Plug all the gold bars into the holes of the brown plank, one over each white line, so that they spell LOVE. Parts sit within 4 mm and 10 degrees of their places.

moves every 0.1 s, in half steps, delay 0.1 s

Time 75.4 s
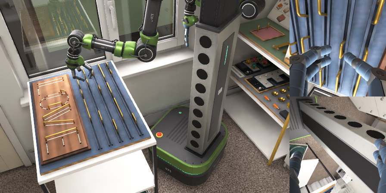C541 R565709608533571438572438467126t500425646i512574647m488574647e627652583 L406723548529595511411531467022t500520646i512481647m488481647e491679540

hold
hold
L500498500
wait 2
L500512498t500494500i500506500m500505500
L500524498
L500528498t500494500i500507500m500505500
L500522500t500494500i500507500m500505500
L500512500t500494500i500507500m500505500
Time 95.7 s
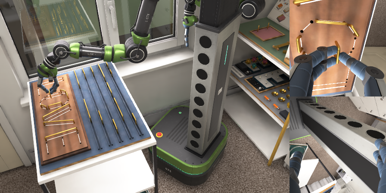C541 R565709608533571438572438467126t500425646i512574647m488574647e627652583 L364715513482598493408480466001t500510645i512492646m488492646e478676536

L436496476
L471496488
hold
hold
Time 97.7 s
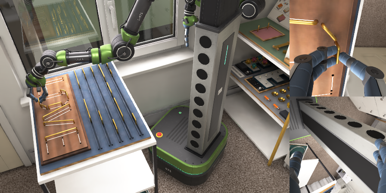C541 R565709608533571438572438467126t500425646i512574647m488574647e627652583 L352724508483598494408482465001t500510645i512492646m488492646e463670532

Lt500501500i500499500m500499500
L502496502t500502500i500498500m500498500
L504488502t500503500i500496500m500496500
L504478502
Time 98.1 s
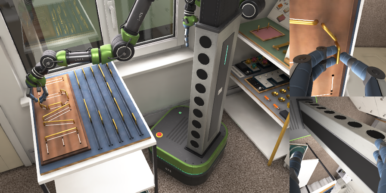C541 R565709608533571438572438467126t500425646i512574647m488574647e627652583 L352724508483598494408482465004t500512645i512491647m488491646e463670532

L504478500
Li500498500m500498500
L504492500i500498500m500498500
Lt500501500
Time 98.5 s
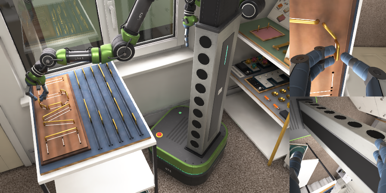C541 R565709608533571438572438467126t500425646i512574647m488574647e627652583 L353722509483598494408482465010t500514645i512487646m488487646e464670532

hold
hold
L500498500503500490500t500496500i500505500m500504500
L498496500506500483500
L498496500506500483500m500504500
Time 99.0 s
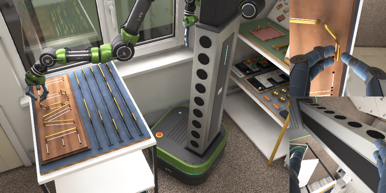C541 R565709608533571438572438467126t500425646i512574647m488574647e627652583 L353722509484599495408483465011t500514645i512487646m488487646e463670532

L500500500t500496500i500505500m500505500
L502508500i500505500m500505500
L504518500t500496500i500505500m500505500
L504524502t500496501m500504500
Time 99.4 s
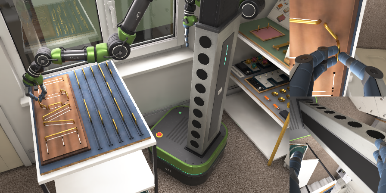C541 R565709608533571438572438467126t500425646i512574647m488574647e627652583 L353722508492600497407491465000t500509645i512493647m488493647e459668531

L506532503t500496498i500503498m500503498
L506528503t500495497
hold
L504516500t500496498i500503499m500503499
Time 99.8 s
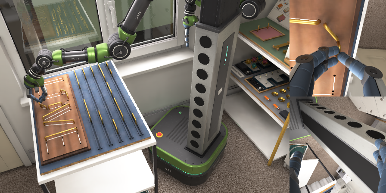C541 R565709608533571438572438467126t500425646i512574647m488574647e627652583 L353725509491600497407490465000t500508645i512494646m488493646e459668531

hold
L504512500
hold
L504516500
L504524500
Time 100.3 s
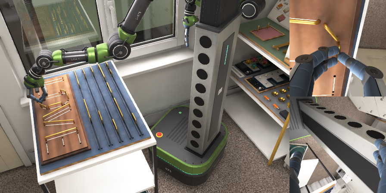C541 R565709608533571438572438467126t500425646i512574647m488574647e627652583 L353725509491600497407490465000t500508644i512494646m488493646e459668531

L506528501
L506528501
hold
hold
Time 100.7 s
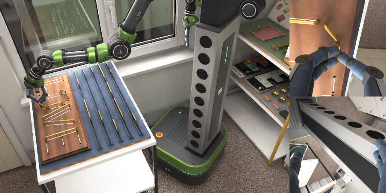C541 R566709608533571438572438467126t500425646i512574647m488574647e627652583 L353725509490599497407490465000t500509644i512494646m488493646e459668531

hold
L506512501t500498500i500502500m500502500
L506498501t500501500i500501500m500501500
L506486503t500502500i500499500m500498500
L507474505t500503500i500497500m500497500
L518462520t500503500i500495500m500495500
